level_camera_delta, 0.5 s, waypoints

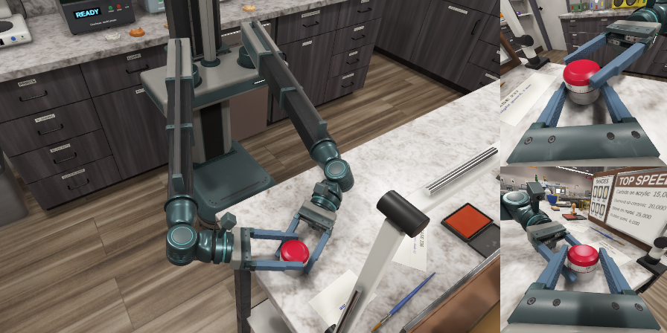R 97 626 395, 99 16 4, 4 0 -100, 60. L 99 665 396, -52 32 -79, -84 0 55, 61. Camera 1584, 0 69 72, 100 0 0

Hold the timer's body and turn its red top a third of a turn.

R500500501500526500490 L500500500500500500489
